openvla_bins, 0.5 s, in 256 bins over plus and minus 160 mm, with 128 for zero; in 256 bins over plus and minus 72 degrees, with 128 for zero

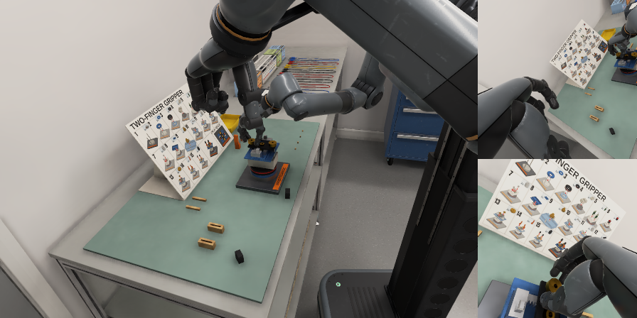R 42 -66 995, 3 82 58, -81 -32 49, 26, tips 22 24 124, 25 68 125, 6 66 124, -13 42 58. L -13 -57 443, 9 82 56, 65 38 -66, 32, tips 17 -13 109, 27 -79 110, 6 -44 75, -13 -40 67. Base. Camera 660, -9 -83 -55

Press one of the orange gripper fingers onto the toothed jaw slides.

127 115 121 128 127 127 52 126 136 126 128 124 127 128 126 128 128 127 133 128 128 128 128 128 128 84 128 128 128 128 128 128 128 128 128 128 128 128 128 128 128
